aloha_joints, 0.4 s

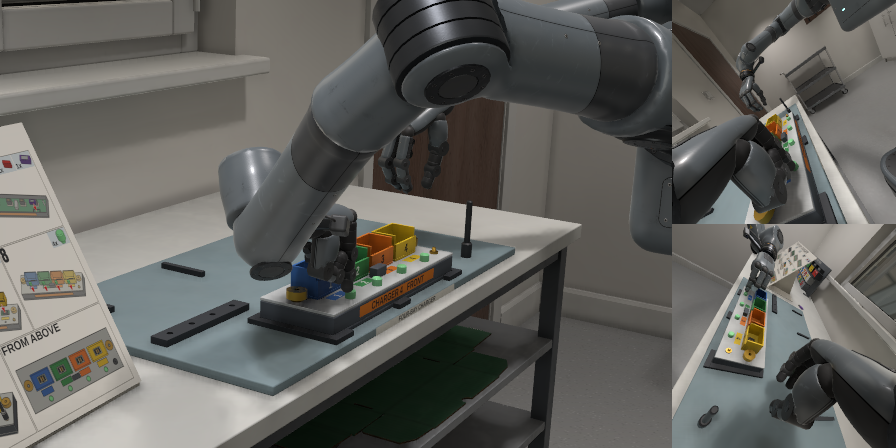R joints 78 90 -81 126 108 -41 -17, 513 -178 120, 0 1 -100, 47 88 1, 26, tips 17 26 123, 25 68 125, 6 68 124, -13 40 67. L joints 87 88 -122 110 -4 45 65, 449 168 68, -4 -35 -94, -7 93 -35, 0, tips 24 -44 81, 23 -47 124, 6 -44 75, -13 -40 67. Torso joints 516. Base. Camera -139 1297 476, 45 -85 -26, -88 -48 4
[1.526, 1.535, -2.130, 1.922, -0.064, 0.783, 1.128, 0.00, 0.024, -0.044, 0.081, 0.023, -0.047, 0.124, 0.006, -0.044, 0.075, -0.013, -0.040, 0.067, 1.368, 1.578, -1.406, 2.192, 1.881, -0.710, -0.294, 0.27, 0.017, 0.026, 0.123, 0.025, 0.068, 0.125, 0.006, 0.068, 0.124, -0.013, 0.040, 0.067, 0.516, 0.000, 0.000, 0.000]

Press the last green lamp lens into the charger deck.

[1.499, 1.513, -2.125, 1.905, -0.048, 0.776, 1.102, 0.00, 0.024, -0.044, 0.080, 0.023, -0.048, 0.124, 0.006, -0.044, 0.075, -0.013, -0.040, 0.068, 1.367, 1.572, -1.406, 2.186, 1.882, -0.712, -0.295, 0.27, 0.017, 0.025, 0.123, 0.025, 0.068, 0.125, 0.006, 0.068, 0.124, -0.013, 0.040, 0.066, 0.516, 0.000, 0.000, 0.000]
